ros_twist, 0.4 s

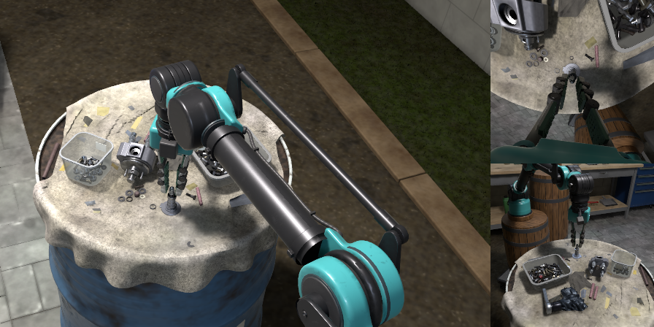R 717 633 79, 0 0 -100, 19 -98 0, 17. Camera -99 260 1009, 70 19 -69, 36 -93 11

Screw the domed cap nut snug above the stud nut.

twist: {linear: {x: 0.000, y: 0.000, z: 0.000}, angular: {x: 0.00, y: 0.00, z: 0.01}}
gripper: {position: 0.008}
